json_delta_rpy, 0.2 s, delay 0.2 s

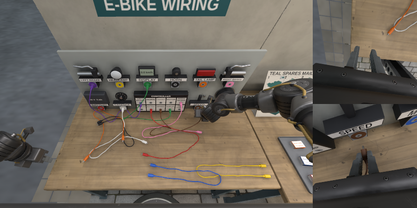R 624 -276 865, 54 -6 -84, -5 -100 4, 14. L 321 489 953, 10 -1 -99, -10 -99 0, 28. Base. Head 0 52. Camera 126 -1 1595, 62 0 -78, 0 -100 0

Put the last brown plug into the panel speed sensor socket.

{"right": {"position": {"x": 1.0, "y": 0.7, "z": 0.2}, "rotation": {"roll": 0.0, "pitch": 0.1, "yaw": 0.3}, "grip": 0.00}}
